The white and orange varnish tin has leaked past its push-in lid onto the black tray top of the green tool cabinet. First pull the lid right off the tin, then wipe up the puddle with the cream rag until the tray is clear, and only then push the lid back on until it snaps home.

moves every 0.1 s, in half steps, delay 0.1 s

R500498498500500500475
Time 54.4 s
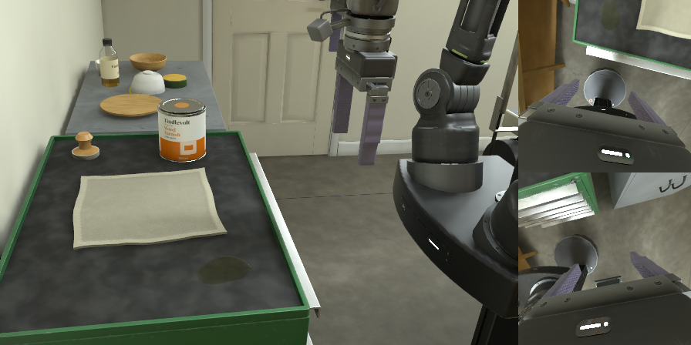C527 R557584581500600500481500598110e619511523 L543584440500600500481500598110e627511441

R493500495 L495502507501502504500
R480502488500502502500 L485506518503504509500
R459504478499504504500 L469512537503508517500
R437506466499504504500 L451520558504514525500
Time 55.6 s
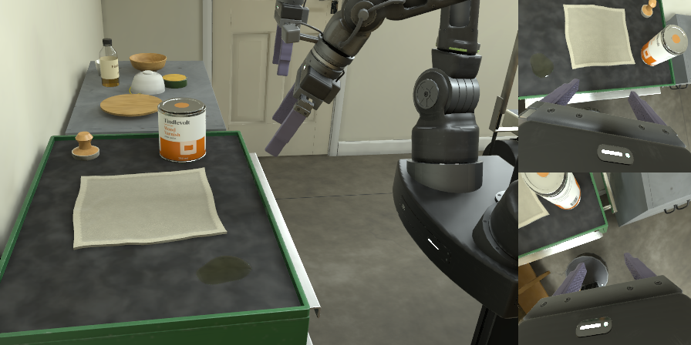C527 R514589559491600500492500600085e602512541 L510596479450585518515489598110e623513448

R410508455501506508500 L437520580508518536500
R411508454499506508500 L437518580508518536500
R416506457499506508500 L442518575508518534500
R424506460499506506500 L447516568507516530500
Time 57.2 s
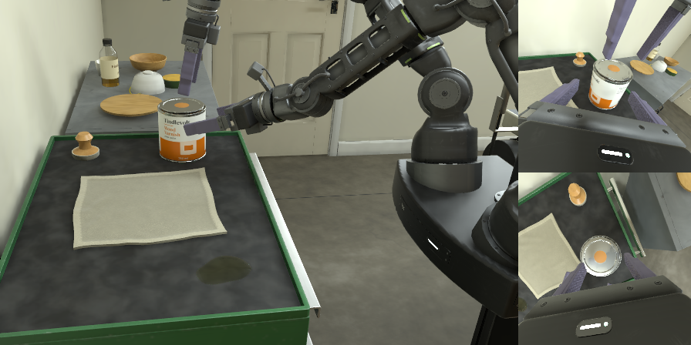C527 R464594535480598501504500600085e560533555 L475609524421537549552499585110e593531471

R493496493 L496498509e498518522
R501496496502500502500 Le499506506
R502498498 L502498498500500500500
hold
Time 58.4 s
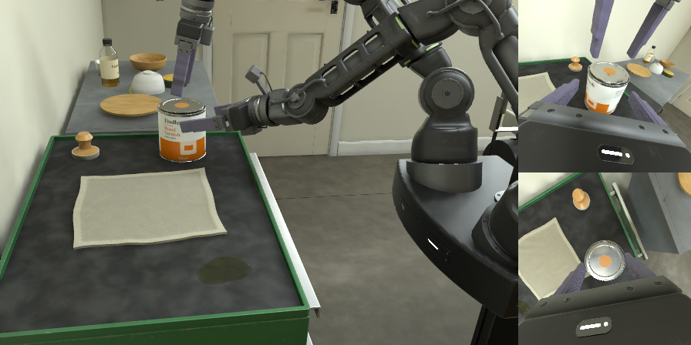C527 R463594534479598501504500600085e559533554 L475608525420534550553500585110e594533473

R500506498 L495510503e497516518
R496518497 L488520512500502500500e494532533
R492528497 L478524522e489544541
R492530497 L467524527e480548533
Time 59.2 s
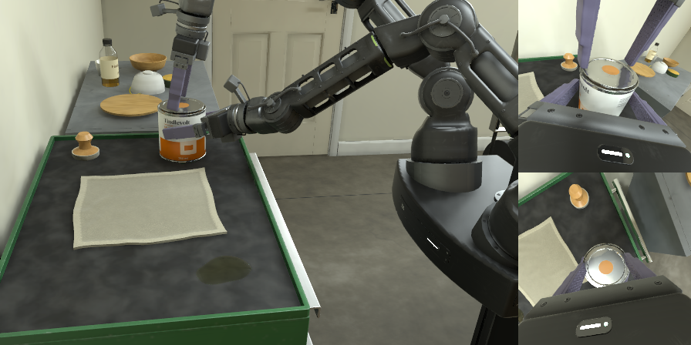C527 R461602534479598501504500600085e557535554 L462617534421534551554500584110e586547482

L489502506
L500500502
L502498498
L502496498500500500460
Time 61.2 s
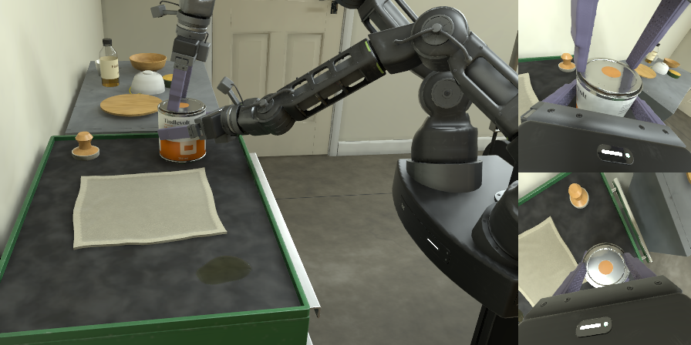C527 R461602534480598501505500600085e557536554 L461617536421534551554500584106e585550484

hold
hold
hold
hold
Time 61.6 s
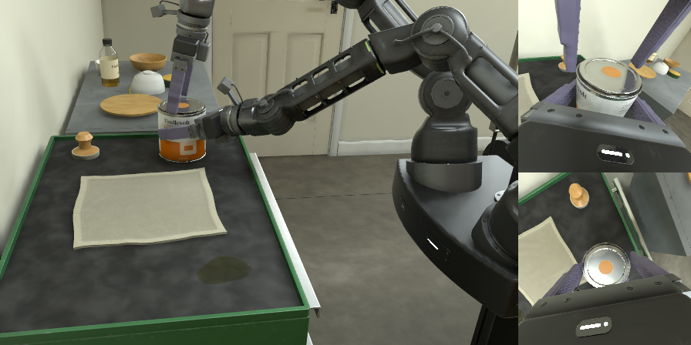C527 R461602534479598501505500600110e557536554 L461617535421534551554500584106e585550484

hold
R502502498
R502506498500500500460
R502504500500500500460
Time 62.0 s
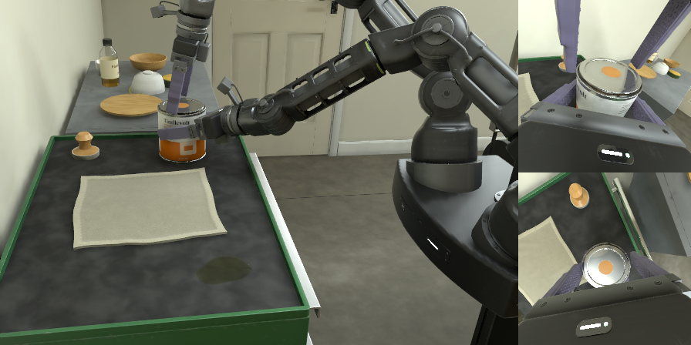C527 R461603534479598501505500600110e557536554 L461617535421534551554500584106e585550484

R502500498500500500460
hold
R504498499500500500460
R504498501500500500490
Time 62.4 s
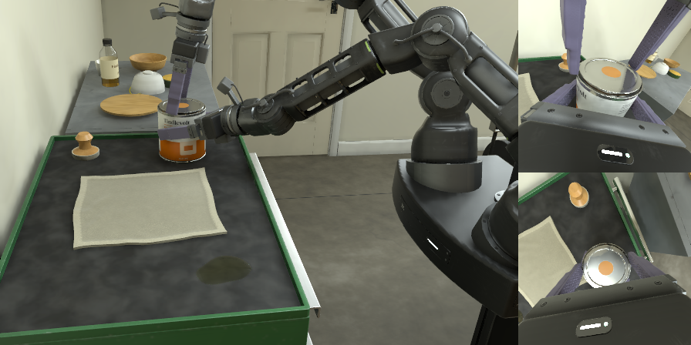C527 R461603534479598501504500600102e557536554 L461617535421534551554500584106e585550484

R504498501500500500490 L502498498
R504498499502500500490
hold
hold
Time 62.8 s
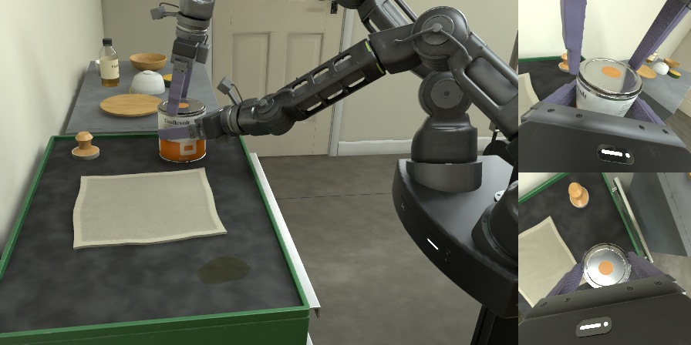C527 R461603534479598501505500600102e557536554 L461617535421534551554500584106e585550484

R504498499500500500500
hold
hold
R502494498 L502504498
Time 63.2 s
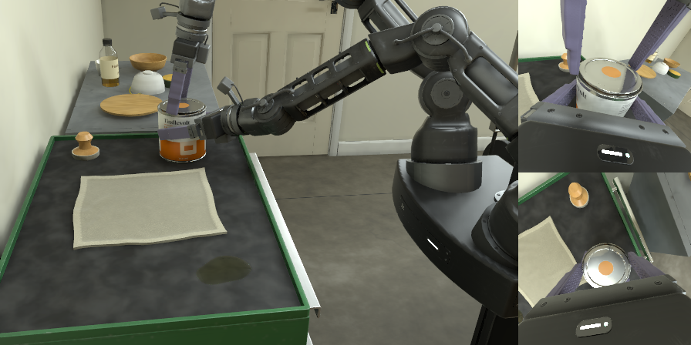C527 R461603534479598501505500600102e557536555 L461617535421534551554500584106e585550484

R502492500 L502508498
R502490498 L502514498
R502486498 L502516498
R502482498 L502518498
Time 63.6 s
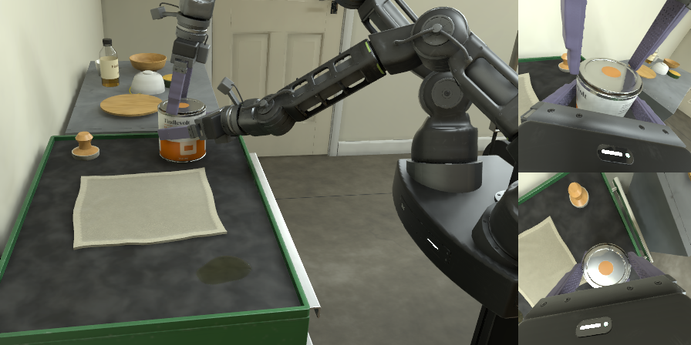C527 R461603534479598501505500600102e557536554 L461617536421533551554500584106e585550484

R502480498
R504490499
R502494498
R502490498 L502516498
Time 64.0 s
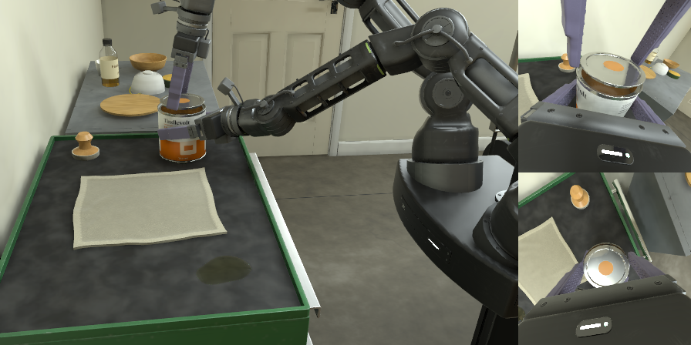C527 R461600534479598501505500600102e557535554 L461617536421533551554500584106e585551484

R504486499 L502514498
R509474497 L502508498
R513466498 L503502496
R513466498 L503500496
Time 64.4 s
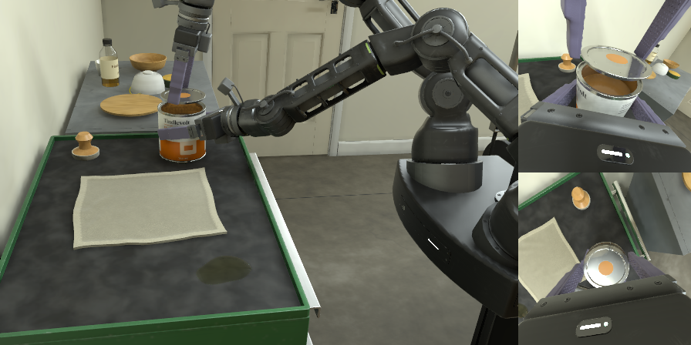C527 R462596534479598501504500600102e558534554 L461617536421533551554500584106e585551484

R511472498e510486490
R507482497 L502500498
R505492497
hold
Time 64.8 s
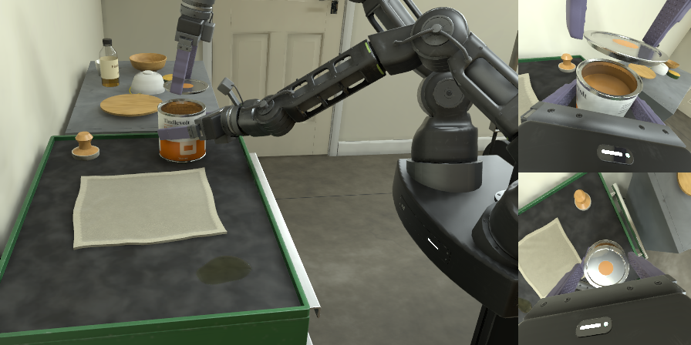C527 R463592534479598501505500600102e560532552 L461617536421533551554500584106e585550484

hold
L502500498498500500510
hold
hold
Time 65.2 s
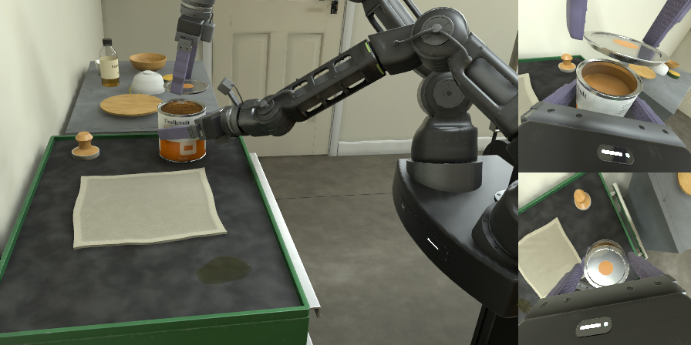C527 R463592534479598501505500600102e560532552 L461617536421533551554500584106e585550484

hold
L502498498
hold
hold
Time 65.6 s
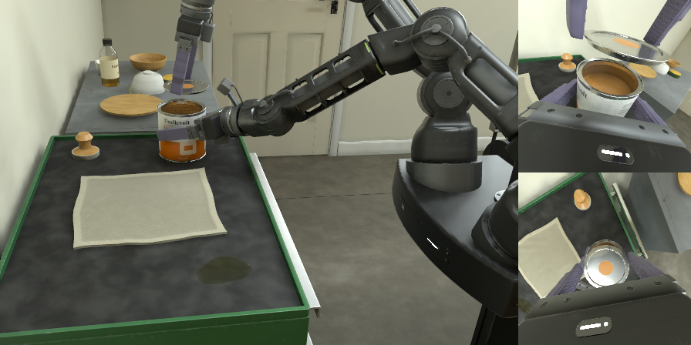C527 R463592534479598501505500600102e560532552 L461618535421534551554500584110e585550484

hold
hold
R504492499 L512494492
R504484499 L525488484
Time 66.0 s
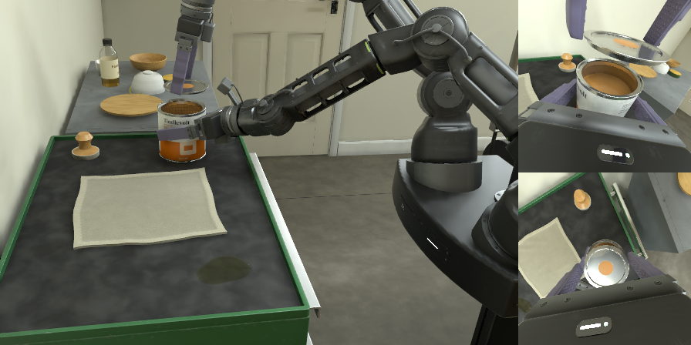C527 R463592534480598501505500600102e560532552 L461617535421534551554500584110e586550484

R509470497 L541480473
R511462496e508486479 L555476465
R511462496e511478461 L562474462
R511462496e511476451 L562474460
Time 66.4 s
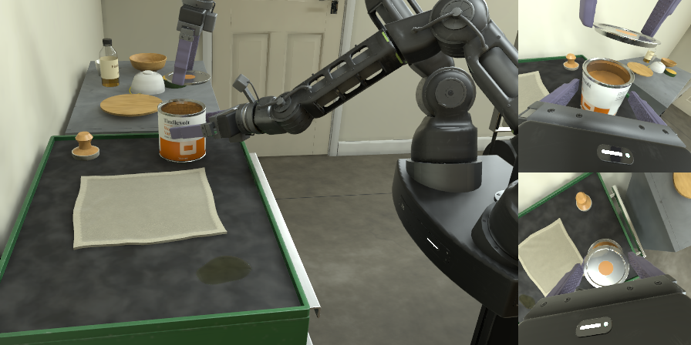C527 R465585533480598501504500600102e562529548 L472613528421534551554500584110e595541483

R508468499e508480455 L554476457499498496500
R506476501e507486463 L543478451497496493475
R504486503e502492478 L520488445494494487500
Re499498492 L493500436492492478500
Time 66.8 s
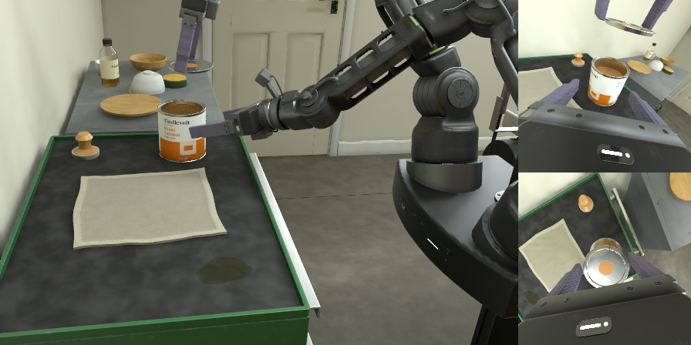C527 R466580533479598501504500600102e563525540 L481609518421539548552499585110e601531476

L474508430489490472500e462466426
L468510429487488469500e450472414
L476506443490490476500e452478414
L485498461494494487500e464488431
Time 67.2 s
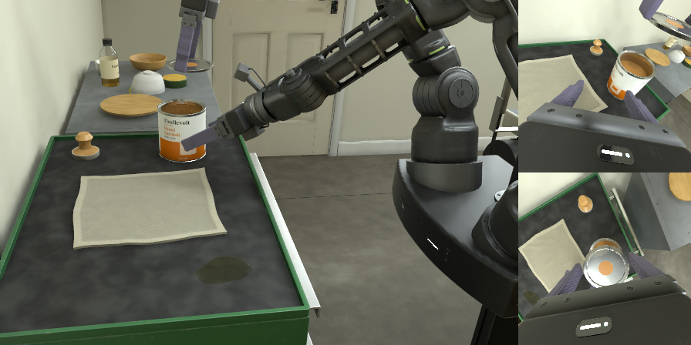C527 R466580534479598501504500600102e564525540 L474611504428558538544496590085e592525459

L490496476495496493500e477496457
L491498480495496493500e486502485
L492504478496496491500e494508511
L490508474496496491500
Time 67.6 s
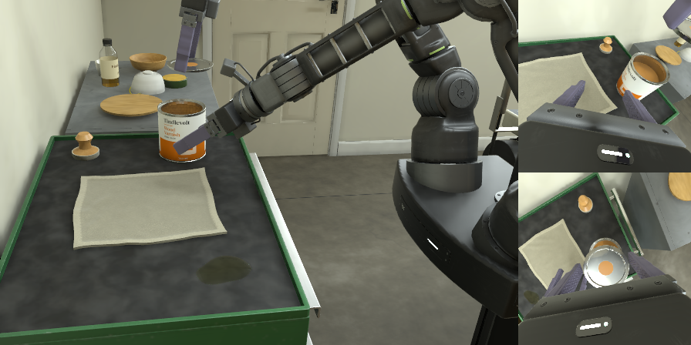C527 R466580534479598501505500600102e564525540 L471611499430563534541497591085e589525455

L491506470496496489500
L482504454493492481500
L471504436488488474500
L466506427487486469500
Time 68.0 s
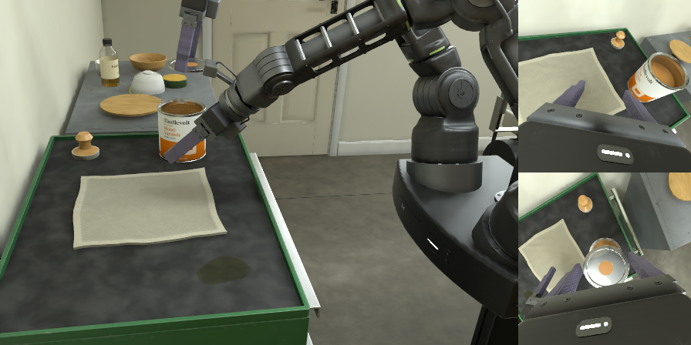C527 R466580534479598501505500600102e564525540 L467612490438574526536497593085e588532468

R503498496 L467508425487486469500
L470506428489488472500
L475506437490488476500
L482504452491492482500
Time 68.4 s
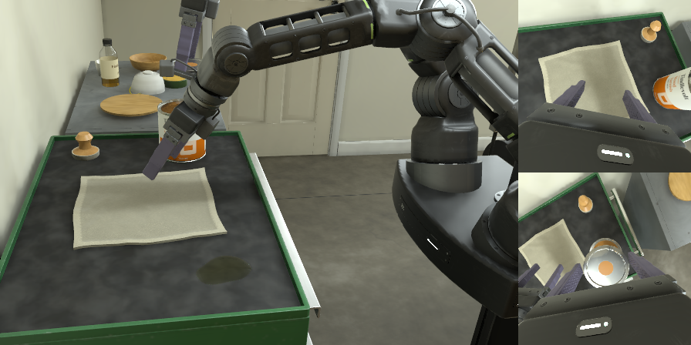C527 R466580533479598501505500600102e564525540 L459614474454588513526499597085e575544469

L489502470494496489500
L497500485499498494500
L501498496500498498500
hold
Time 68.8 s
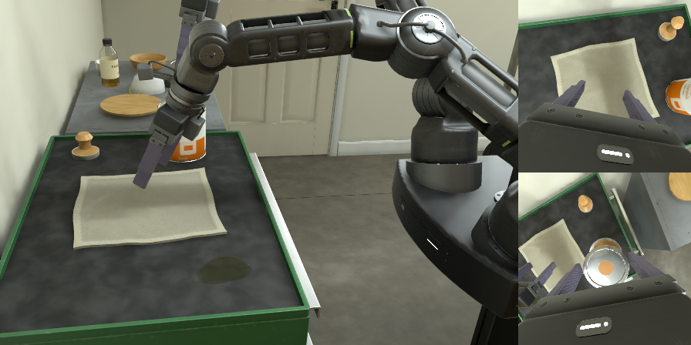C527 R466580533479598501505500600102e564525540 L458614471459591510523500597085e570548466

hold
L492514499
L481534503
L471554505
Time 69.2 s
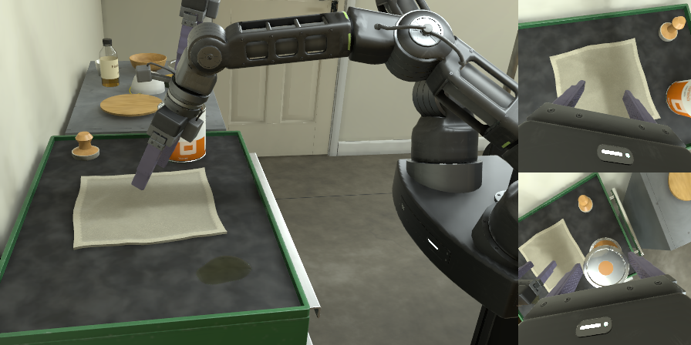C527 R466580533479598501505500600102e564525540 L455618471459591510523500597085e568552466

L469560505
L479552502e475550502
L491538503e488540510
L498524502e497526508
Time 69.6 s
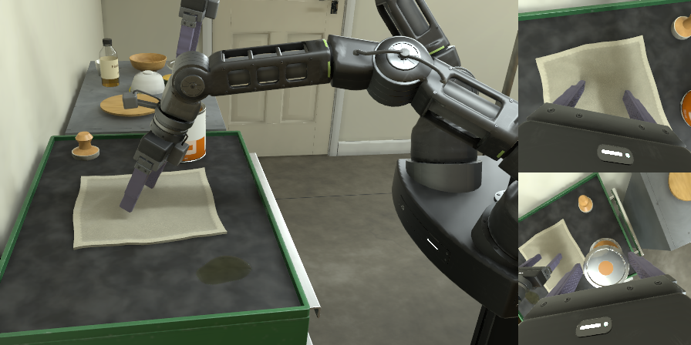C527 R466580533479598501505500600102e564525540 L450630472459591510523500597085e563562466

L502514498e497514504
L503504496
L503502496
hold
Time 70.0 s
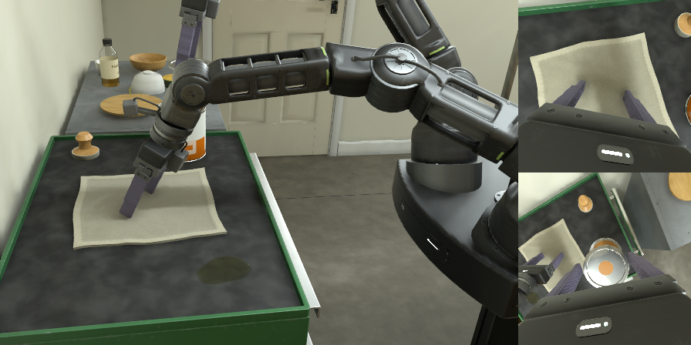C527 R466580533479598501505500600102e564525540 L450631472459591510523500597085e563563467

L503502496500500500490
L503502496500500500490
L503502496500500500490
hold
